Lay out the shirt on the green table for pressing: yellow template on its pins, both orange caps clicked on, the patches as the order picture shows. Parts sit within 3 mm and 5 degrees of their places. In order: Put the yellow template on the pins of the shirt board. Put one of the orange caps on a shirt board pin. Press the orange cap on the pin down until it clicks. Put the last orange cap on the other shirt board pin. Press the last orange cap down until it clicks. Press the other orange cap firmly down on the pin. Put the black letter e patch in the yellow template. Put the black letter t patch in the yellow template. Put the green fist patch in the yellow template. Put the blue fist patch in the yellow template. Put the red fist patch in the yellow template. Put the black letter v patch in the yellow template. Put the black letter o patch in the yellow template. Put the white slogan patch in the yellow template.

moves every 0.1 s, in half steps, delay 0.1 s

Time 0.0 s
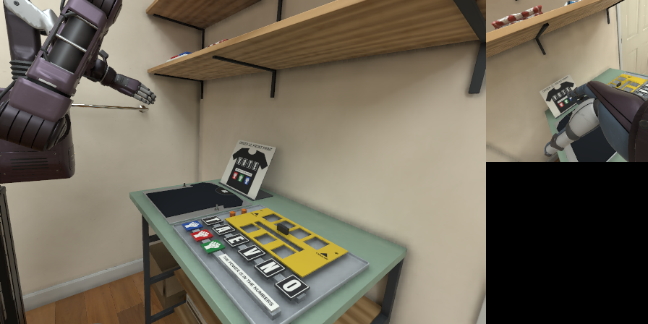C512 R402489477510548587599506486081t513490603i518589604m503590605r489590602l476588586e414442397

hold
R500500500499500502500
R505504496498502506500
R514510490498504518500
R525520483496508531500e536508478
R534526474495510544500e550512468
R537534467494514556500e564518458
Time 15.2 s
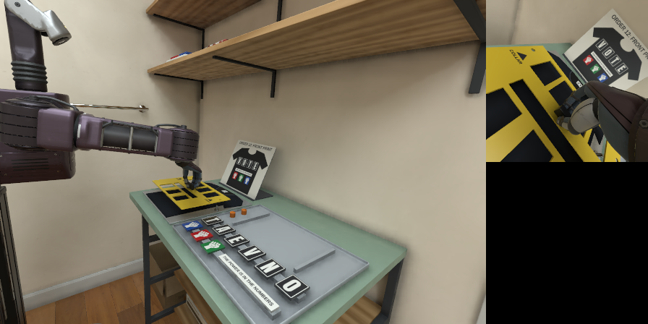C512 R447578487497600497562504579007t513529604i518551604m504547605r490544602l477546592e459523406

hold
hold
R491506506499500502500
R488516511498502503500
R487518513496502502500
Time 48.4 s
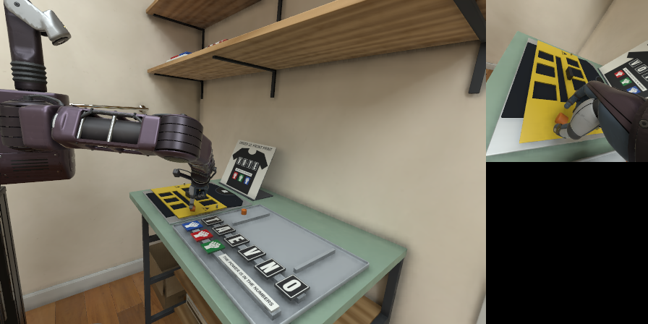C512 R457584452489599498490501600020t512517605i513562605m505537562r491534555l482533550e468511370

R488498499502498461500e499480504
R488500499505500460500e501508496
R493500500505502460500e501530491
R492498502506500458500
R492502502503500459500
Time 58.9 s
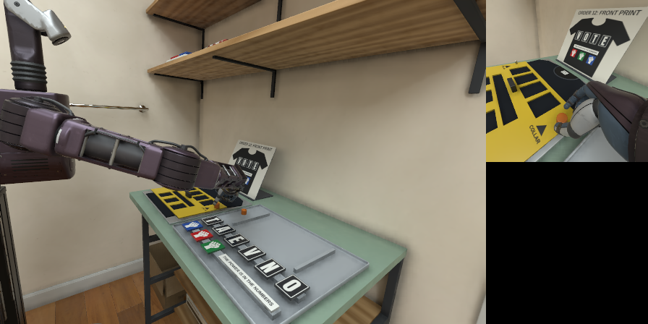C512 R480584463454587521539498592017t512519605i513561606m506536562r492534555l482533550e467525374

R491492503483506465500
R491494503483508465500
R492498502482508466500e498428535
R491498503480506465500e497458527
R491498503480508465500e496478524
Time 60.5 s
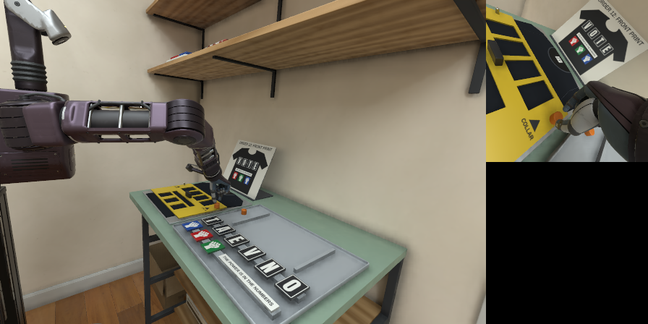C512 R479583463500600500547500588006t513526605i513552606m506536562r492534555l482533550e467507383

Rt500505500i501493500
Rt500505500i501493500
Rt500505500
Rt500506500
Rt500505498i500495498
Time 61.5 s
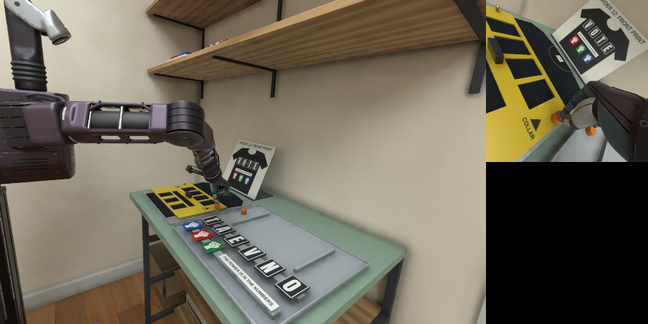C512 R480584463500600500547500588000t511535604i514541605m506536560r492534553l483533548e467508383

R497526501t505525487i506475485r500500498l500500498
R498532499t508538475i509463471m500500497r500500498l500500498
R499536497t508538475i508463470r500500498l500500498
R503534499t510530479i506475477m500500497r500500498
R503522502t508517490i502492494m500500499r500501498l500501499
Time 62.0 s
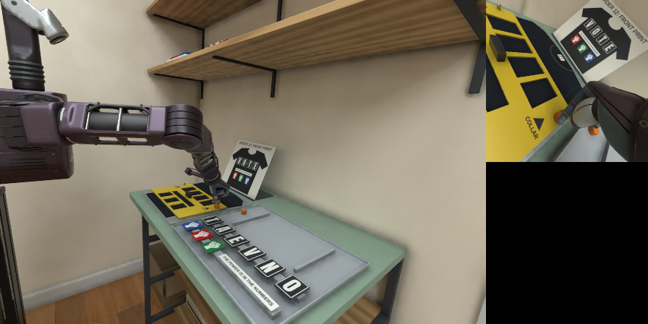C512 R479587463500600501547499588000t509553594i519519592m505539555r492534550l482533545e467511384

R498514499t508516490i502492493l500501499
Ri502491492m500499500
Rt507512493i502491492m500498500r499501499l500501499
Rt507515490i503489489m500498500
Ri503488489
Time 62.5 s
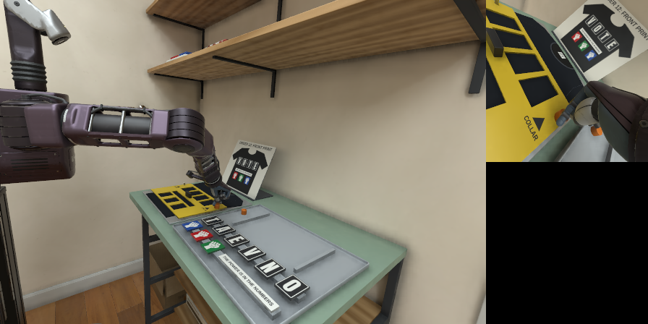C512 R480589463500600501547499588000t510555594i519520593m505542556r491535548l482534544e467512384

R494504498m500498500r500501499l500501499
R494496498i502490491
R494488498t506514490i503488489r500501499
R495480497
R497474498
R497472501500498500500t506515489i503488488
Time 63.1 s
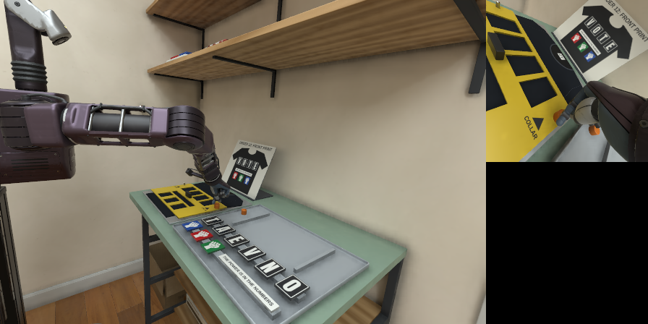C512 R479585463500600500547500588000t511554595i518521594m505542556r491536547l482535543e467509383

R499472502t505510494i502492494m500499499r500501498l500501499
R499472502t503503498i501500500m500500499
R497476501t502496502i500507505m500501498l500501499
Rt501489505i499512507r500501498l500501499
Rt501485506i498518509m500499499r500501500l500499500
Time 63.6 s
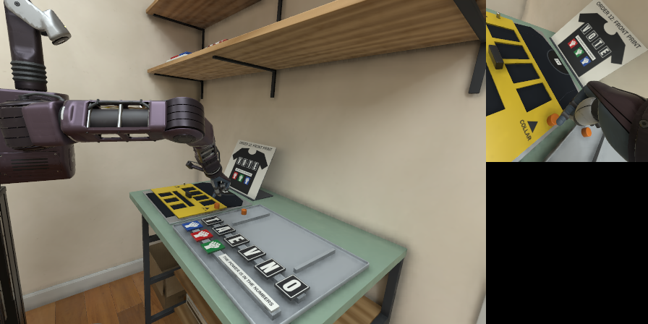C512 R479580463500600500546500589000t510551597i518524596m505543555r492537545l481537541e467506382

Ri499516508m501497500r500499502l501498502
Rt502490504m501496501r500499504l501498503
R500498500499500497500t500496501i501507503r500499502l500499501
R516490498497492491500t500491502i501511504m500498502r500499501l500500501
R532484495492482483500t500481503i499520506m500499503r500497503l501499505
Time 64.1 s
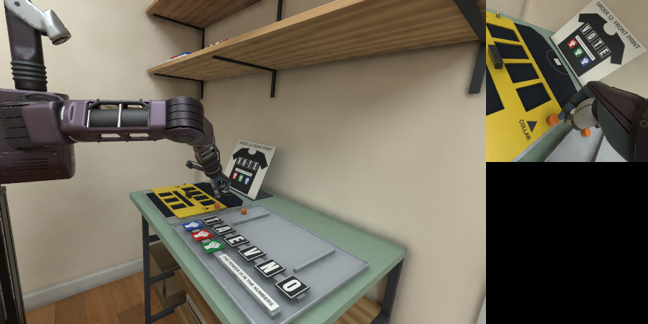C512 R481579463502600499544500590000t507540600i517537603m506539556r492536548l481535543e467505382

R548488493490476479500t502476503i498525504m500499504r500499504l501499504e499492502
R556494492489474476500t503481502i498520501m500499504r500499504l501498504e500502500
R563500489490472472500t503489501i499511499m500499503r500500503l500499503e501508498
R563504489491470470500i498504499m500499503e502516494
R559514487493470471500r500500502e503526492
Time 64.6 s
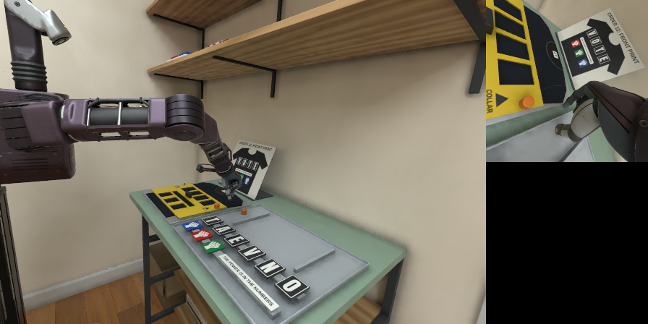C512 R496578460525597494522500597021t511516604i515562606m506537562r492534553l482533549e467505382

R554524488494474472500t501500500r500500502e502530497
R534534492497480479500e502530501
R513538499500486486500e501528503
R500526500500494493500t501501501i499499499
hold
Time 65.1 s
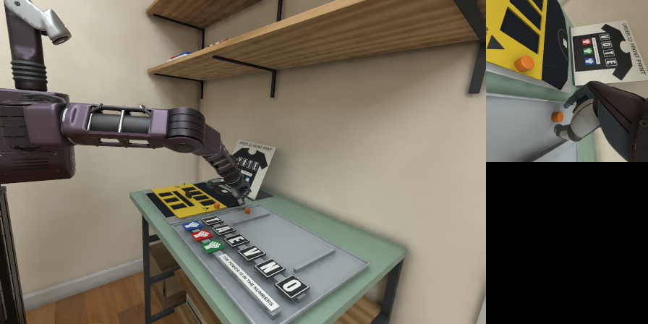C512 R505586459541591497507500600020t512516604i513562606m506537563r492534555l482533550e467512382

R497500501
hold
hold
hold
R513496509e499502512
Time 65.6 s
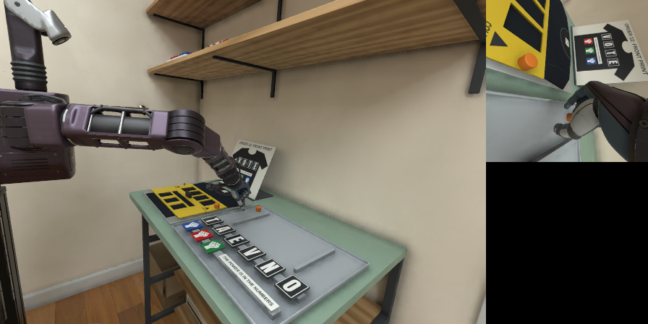C512 R505586459541591497507500600019t512517605i513561605m506537563r492534555l482533550e467512382

R531492518500498500500e496510524
R544494527e494526534
R551496532e490536544
R543502529
R533502522
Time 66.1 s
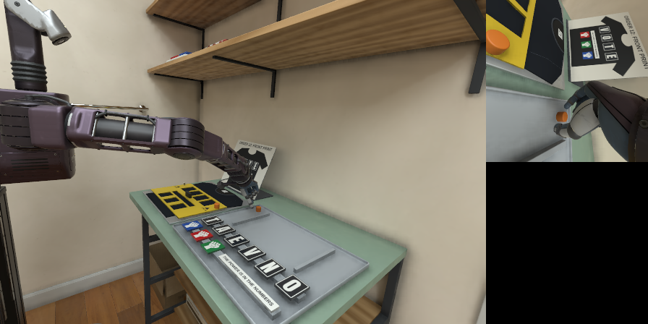C512 R515585465540592497506500600019t512517605i513561605m506537563r492534555l482533550e465519391

R517504511
hold
hold
R497498501500500500500
hold
hold
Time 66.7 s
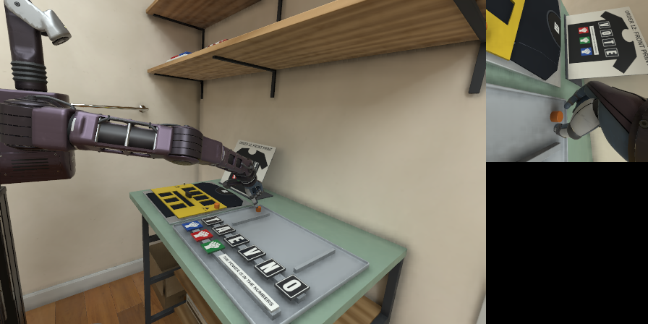C512 R518586467540591497506500600019t512517605i513561605m506537563r492534555l482533550e464522394

hold
R505502503
R511504505501502498500
R509508504
R503510502
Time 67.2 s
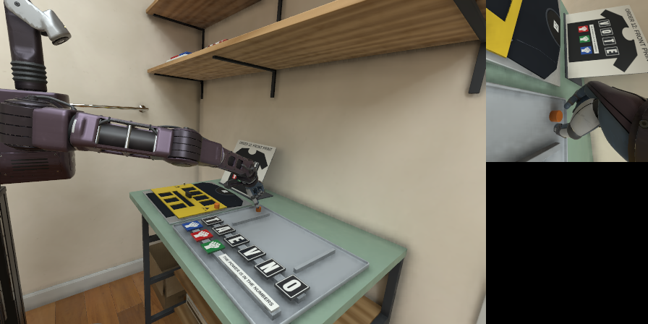C512 R520587467541591498507500600019t512517605i513561605m506537563r492534555l482533550e463524396

R500512500
R498512499
R497512501
R499510502
R499506502
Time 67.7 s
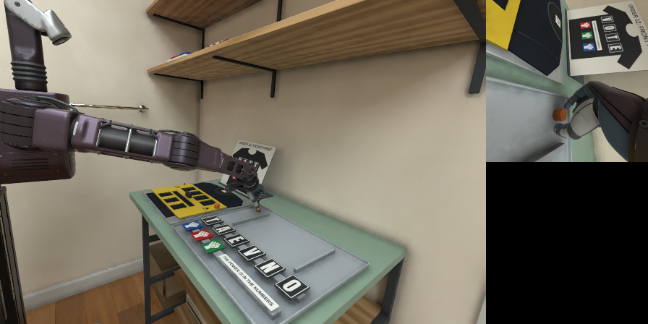C512 R520590467541591498507499600019t512517605i513561605m506537563r492534555l482533550e462527398

hold
hold
hold
Rt500512500i500488500
hold
Ri501490500
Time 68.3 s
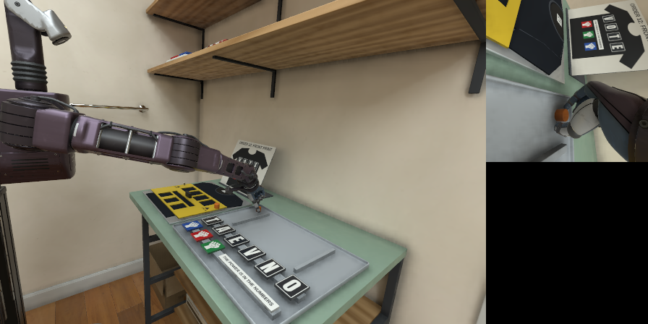C512 R520591467541591498507499600009t512524605i512554606m506537563r492534555l482533550e462528398

Rt501505498i501496498m500500499
Rt502509497i502491497m500500497r500500498l500500498
Rl501500498
R497488501t501510497i501490497m500500497r500500497
R497472501m500500497l501501498
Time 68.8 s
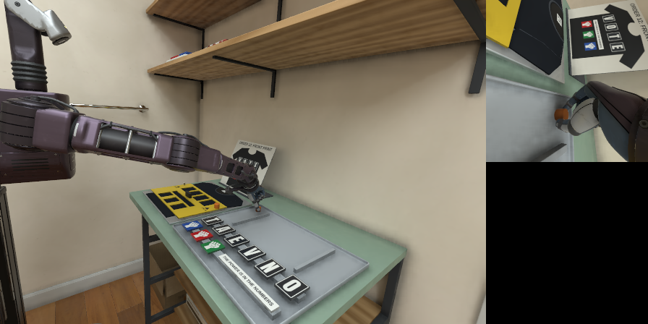C512 R520590467541591498507500600007t513525604i513553605m506537560r492534553l483533548e462527398

R487452508498496499500r500500498
R468440519500492500500
R446446534500488500500m500500497r500500498l500500498e508444491
R425462548500484500500e502450501
R411480558500480500500e498466518
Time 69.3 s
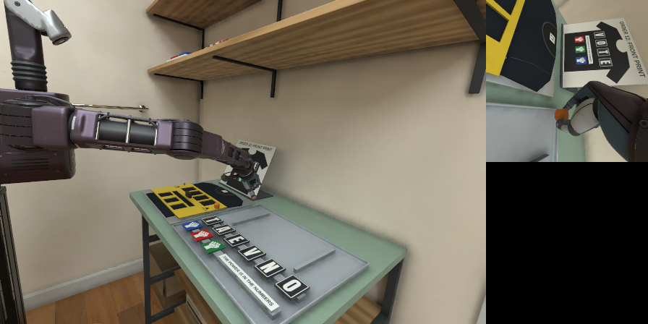C512 R511578473541591501499500600007t512525604i513553605m506537556r492534550l482534545e464516396

R406492562500480500500m500500498r500501498l500500498e492474526
R406496562500480500500
R404498561500480500500
R404500561499480502500m500501498r499501499l500501499
R407500561500480500500
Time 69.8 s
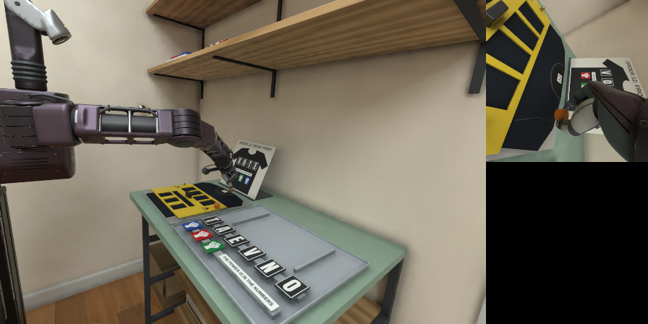C512 R487578489540591508481500598007t512525604i513553605m506537554r492535548l482534543e461511404

R409500562500480500500
R407498561500480500500
R407498561500480500500r500501499l500501500
R407500561502480501500
R409500562502480501500e464504555
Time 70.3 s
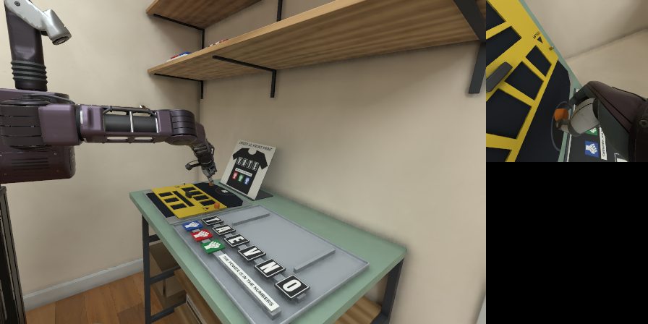C512 R461578506538591516463500593008t512525604i513553605m506538552r491536547l482535543e454513415

R407500561500478500500
R406498562500478500500e460538546
R407500561500480500500e458560542
R414504558500482500500e450560543
R419510554500482500500e441552545
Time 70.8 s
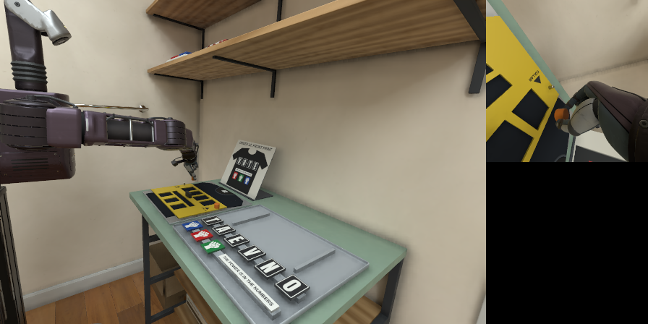C512 R438578522534591521447500585008t512525604i513553605m506538552r491536547l482535543e443522428

R435518541500486500500e447544537
R460526524500490500500
R484524509501494498500
R496514502
hold
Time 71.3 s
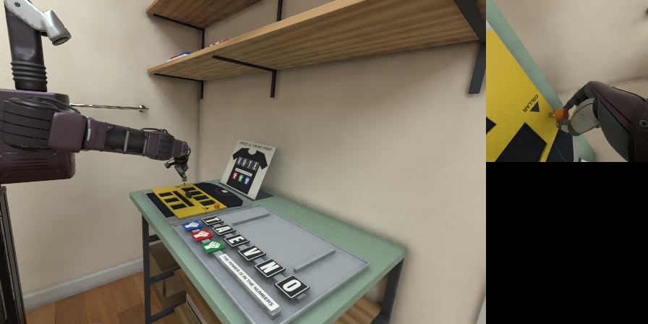C512 R431583526533591524441500581008t512525604i513553605m506538552r491536547l482535543e434529433

hold
hold
R499502502
R499504502
R499506502
R500508500
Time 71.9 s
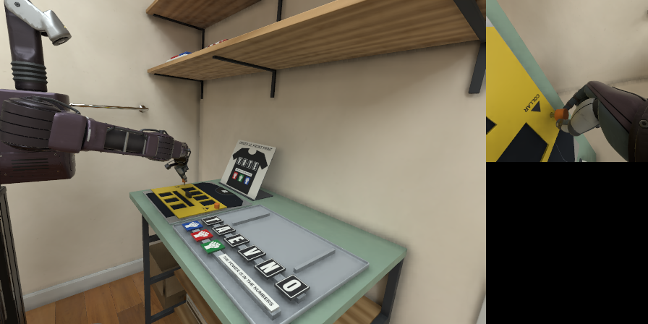C512 R431584527533591524441500581008t512525604i513553605m506538552r491536547l482535543e433530434

R498510499
R498510499
R498508499
R498508499
hold
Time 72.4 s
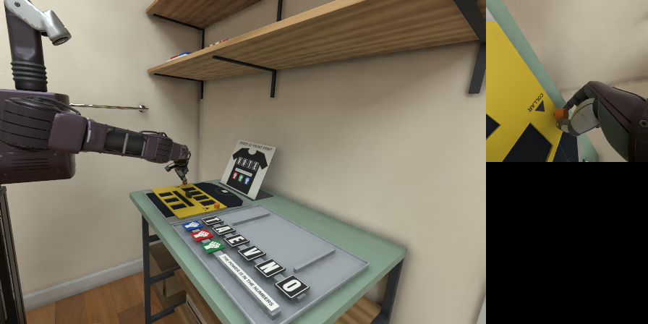C512 R431587527533591524441500581008t512525604i513553605m506538552r491536547l482535543e432532434

hold
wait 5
Rt501505499i501495499
Rt501500500i500499500
Rt500498500i500502500
Rt500496500i500504500
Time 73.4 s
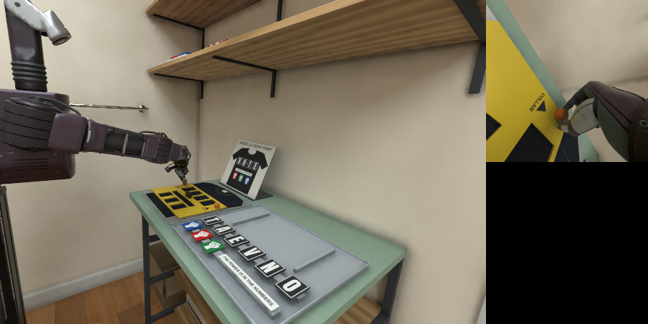C512 R431587527533591524441500581010t513524605i513554606m506538552r491536547l482535543e432532434

Rt500495500i500506500m500500502r500500501l500500501
Rm500499505r500499504l500498504
Rr500499503l500499503
Rm499500505r500498505l501498504
Rm499500505r500500503l500500502
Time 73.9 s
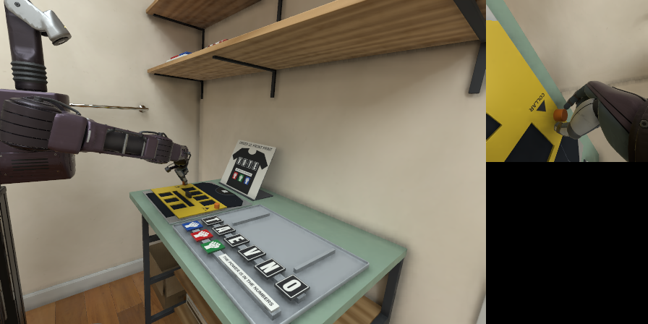C512 R431587527533591524441500581017t513519605i513560606m506537557r491535551l482534546e432532434

Rm500500505r500501503l500500502
Rm500499503r500500502l500500501
R498498499m500500502l500500501
R498492499
R498486499r500500501l501500501
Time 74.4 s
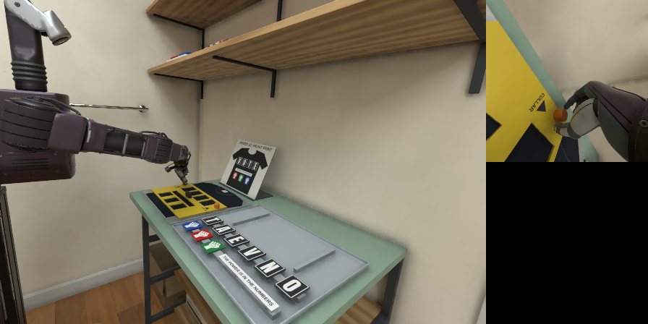C512 R431587527533591524441500581017t513519605i513561606m505536562r492534554l481534549e432532434

R501482498500504507500r500500501
R501482498501510517500
R501482498501514524500
R501484498501516527500l500499501
R503484499503518528500
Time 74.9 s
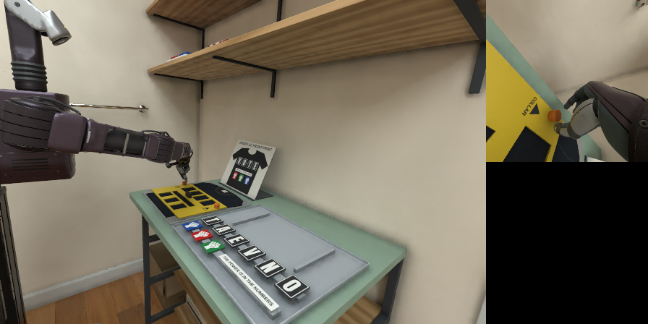C512 R431582526521595522449492586017t513519605i513561606m505537562r492534555l482533549e434531433

R503488499503518528500
R503492499505518529500
R503498499506520528500
R502500497508520527500
R502500497508520527500
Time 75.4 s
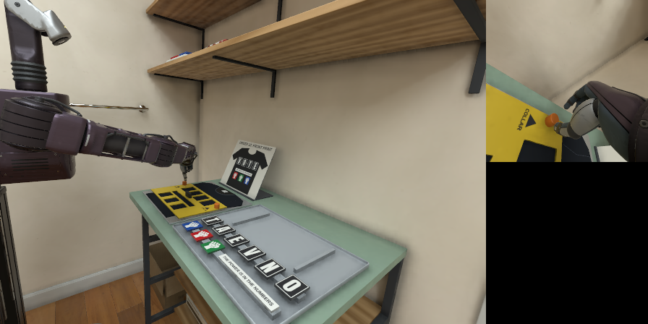C512 R432581526498597525470476592017t513519605i513561606m505537562r492534555l482532550e437534430

R502500497509520525500
R501500498511522527500
R499500497510518521500
hold
R498498499
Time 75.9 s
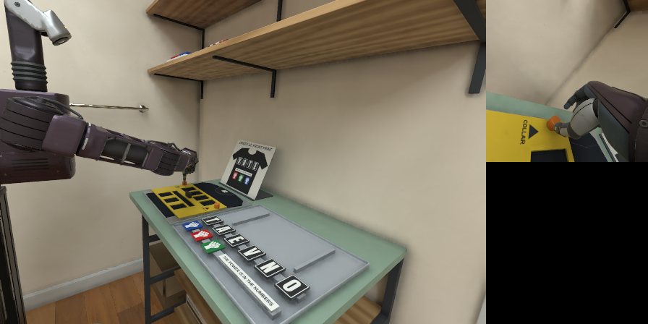C512 R432581526486594532488467593017t513519605i513561606m505537562r492534555l482532550e440538425

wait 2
Rt504501500i500502500m500500501
Rt523512498i500518499m499502514r500499506l500500501
Rt540529488i501540491m498523537r499505527l500500511
Rt540545474i505549482m498566537r495539545l494519534
Rt520553464i508539480m499584514r494577529l486555531
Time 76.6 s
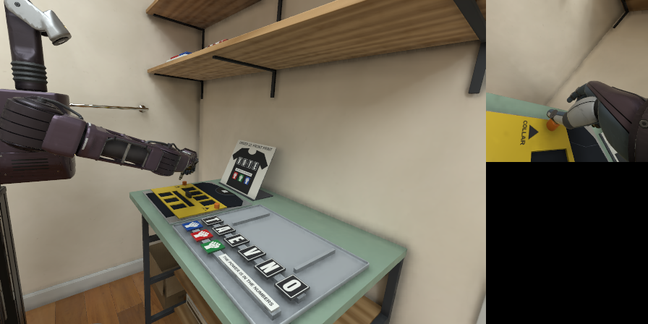C512 R432581526486594532488467593022t551542596i514596599m504557599r491539583l482533564e440538425

Rt498544466i508523484m500571487r495578503l484565513
Rt487527480i506510491r498550485l486551492
Rt493508494i502501499m501511490l495518491
Rt496496504i495481515m500485510r500497502l498505496
Rt494483510i491454524m499443517r502462514l502484508
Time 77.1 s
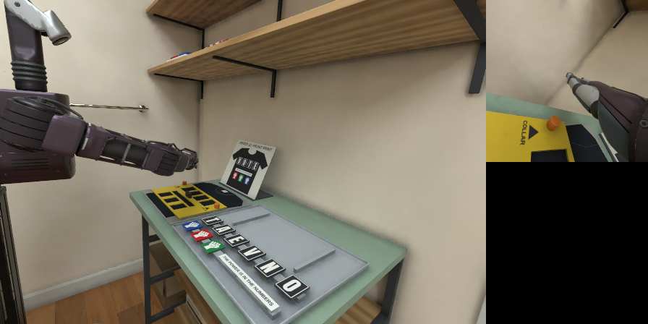C512 R432581526486594532488467593023t550584565i521615588m504624590r486615588l465597578e440538425

Rt485471510i494432519m501416491r504427497l510451505
Rt475463502i498440507m502430466r505427467l515439484
Rt476467495i500465499m504464459r505455459l512453465
Rt483478494l509481470
Rt491491498
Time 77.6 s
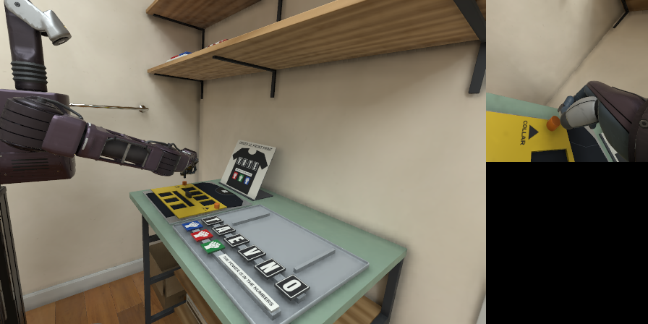C512 R432581526486594532488467593000t522541570i514545606m505537565r492533562l480533556e440538425

Rt496498497i500497499r500500495l501500495
R498504499t498498499i501496499r500500496l500500496e503494499
R499512494500502500500r500501496e504498498
R500516493
R497516493
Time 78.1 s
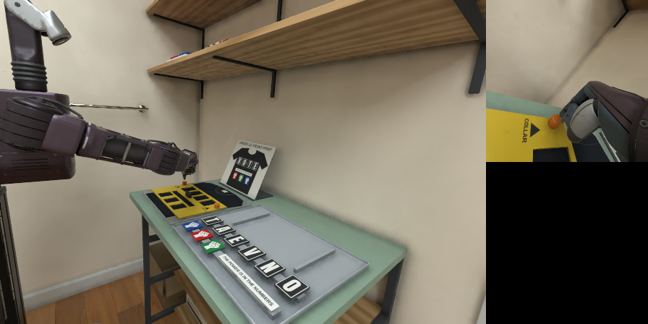C512 R432583525486594532488467594000t518537568i515540605m505537563r492534556l481532550e441538425

R497514498498500499500
R497514501
R497514501
R498520499
R498526499i499501500
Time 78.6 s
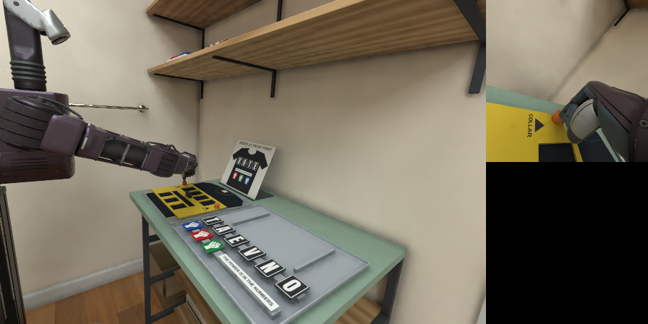C512 R432585525487594532488466593000t518537568i515540605m505537563r492534555l481532550e439540425

R498530499
R499532502
R500532500
R500534500i500501500
hold
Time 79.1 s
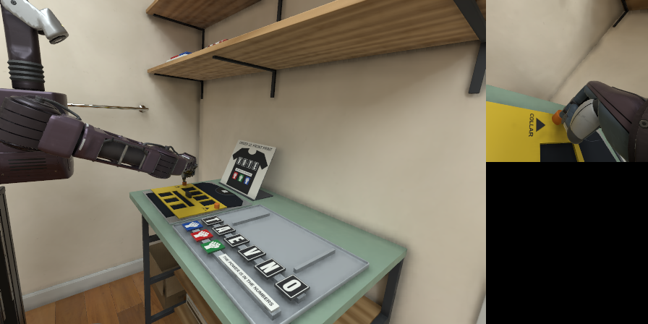C512 R432585525487593533488465593000t518537568i515539604m505537563r492534555l481532550e439541425

hold
R500526500
R500516500
R500506500i499501500
R500494500
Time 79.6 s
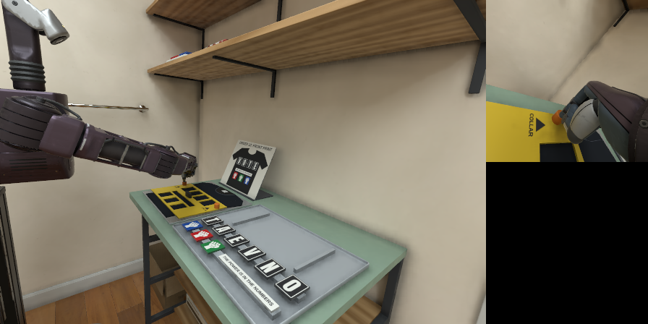C512 R432585525487594532488467594000t518536568i515539604m505537563r492534555l481532550e439540425

R504476493
R509460482500498500500
R528462458500494500500i500501500
R547472433500492500500
R560486417500492500500i500501500e559498422
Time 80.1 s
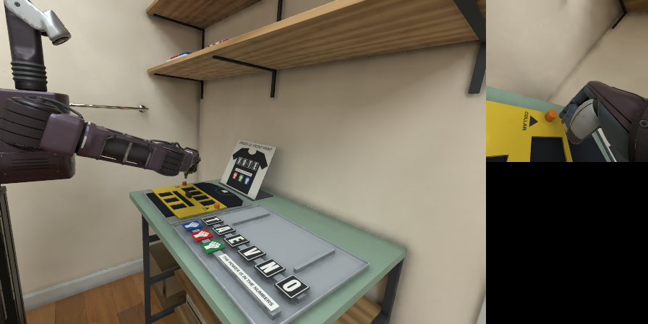C512 R438578518486594531485467593000t518536568i515538604m505537563r492534555l481532550e448537417

R563492412500492500500i500503501e553502417
R564498411500492500500e543506418
R564498411500492500500
R563500412499492502500i499501500
R563500412499492502500
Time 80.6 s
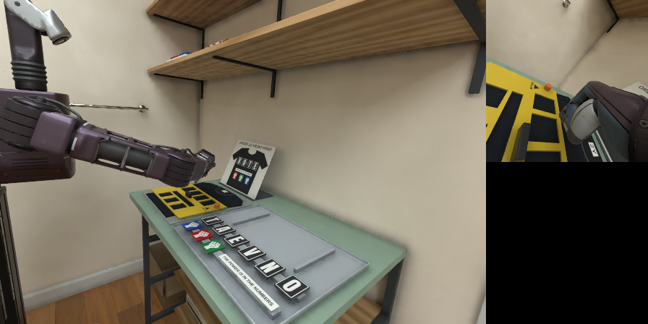C512 R455577495484594530479467592000t518536568i515538604m505537563r492534555l481532550e459539396

R563500412500492500500
R563500412500492500500i500501500
R563500412500492500500e511500440
R562502414500492500500i500501500e510498449
R558506421498492499500i500501500e506498458
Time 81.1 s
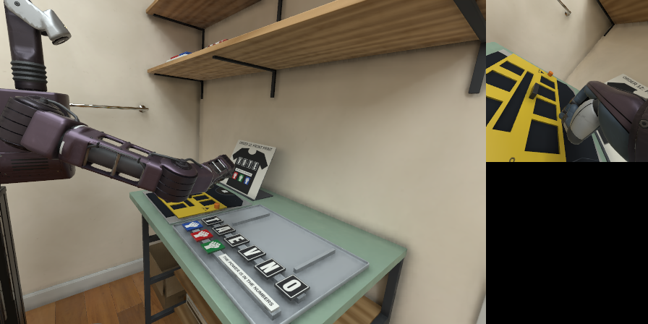C512 R472578473482594529473467590000t518536568i515537603m505537563r492534555l481532550e462540379

R552512429497492501500e501502469
R535522451i500501500e498506484
R517528475500496500500
R503522492
hold
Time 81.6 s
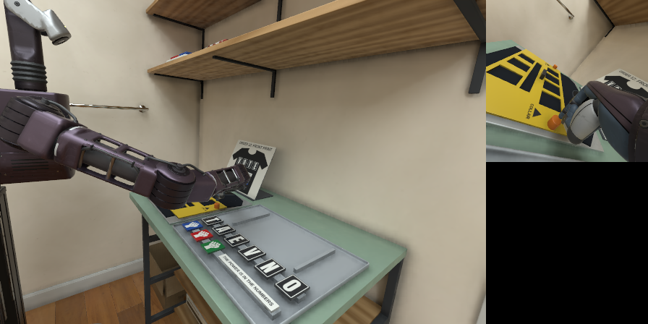C512 R480583462480594528469467589000t518536568i515537603m505537563r492534555l481532550e462542376

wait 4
R499498502
hold
hold
hold
R496502509
R494506516
R496508514
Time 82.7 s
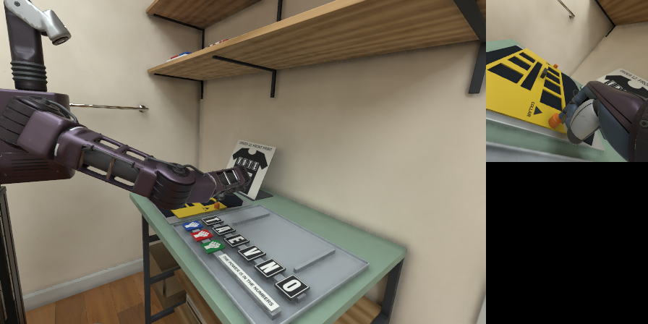C512 R480583463480594528469467589000t518536568i515537603m505537563r492534555l481532550e462542377

R497510505
R497512501
R497514501
R497516501
R498522499i499502501
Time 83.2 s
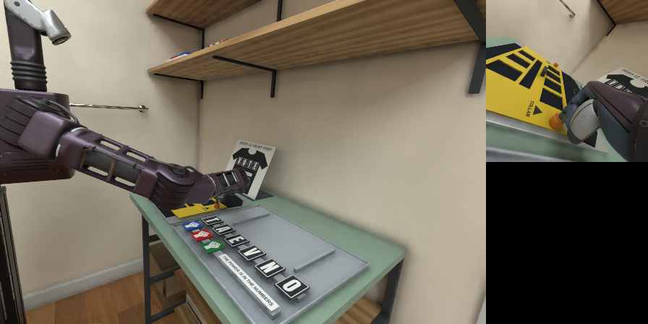C512 R480585464480594528469467589000t518536568i515536603m505537563r492534555l481532550e461543379

R498526499i499503501
R497530501
R499532502i499504501
Ri499503501
R499532502i499504501
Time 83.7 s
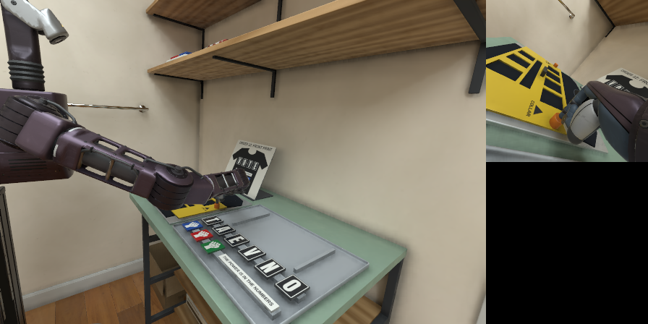C512 R480585464480594529469466589000t518536568i515537603m505537563r492534555l481532550e461544379

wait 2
R499524502i499505502
R499514502
R498504503i499505502
R498496503i499507502
R498484503i498508502
R497474501i499506501
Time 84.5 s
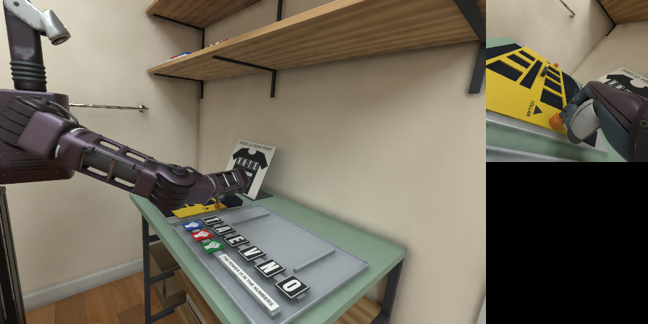C512 R480585464480594528469467589000t518537568i514542605m505537563r492534555l481532550e461543378

R497464501i500501500
R497462501i500498500
R497474501
hold
R497498501
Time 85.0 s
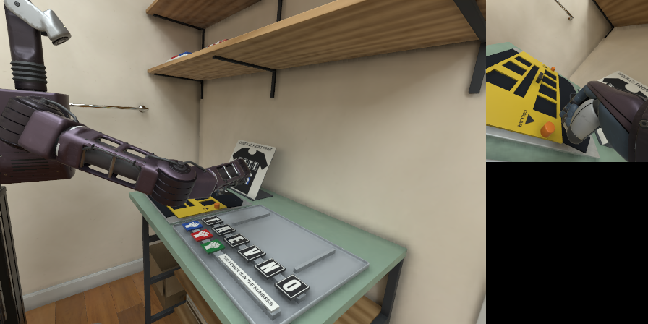C512 R480578464480594528469467589000t518537568i514540605m505537563r492534555l481532550e462540377

R497498501
hold
Rt500501502i500502501
Rt499499514i498514503
Rt497484532i498531503
Rt496465534i499541499
Rt496456522i500537497l501500500
